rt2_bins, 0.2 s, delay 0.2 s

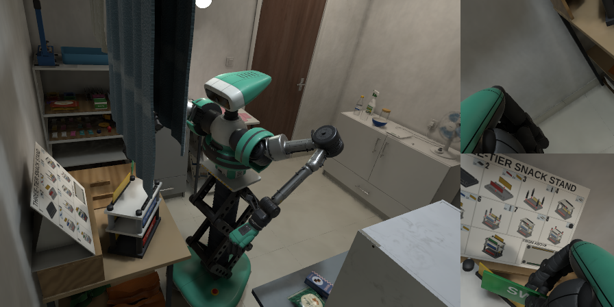R 475 -49 381, 17 17 -97, 86 -51 6, 0, tips 15 41 124, 23 54 126, 6 54 125, -10 43 56, -22 42 51. L 292 422 175, 1 1 -100, -99 17 -1, 0, tips 21 -44 80, 18 -47 124, 6 -44 74, -10 -40 66, -22 -38 60. Base. Camera 891 955 1014, -60 -64 -47, -77 63 13

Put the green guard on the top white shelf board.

0 123 147 128 128 127 109 255 128 128 128 128 128 128 128 128 128 128 128 128 128 128 128 128 128 128 128 128 128 255 128 128 128 128 128 128 128 128 128 128 128 128 128 128 128 128 128 128
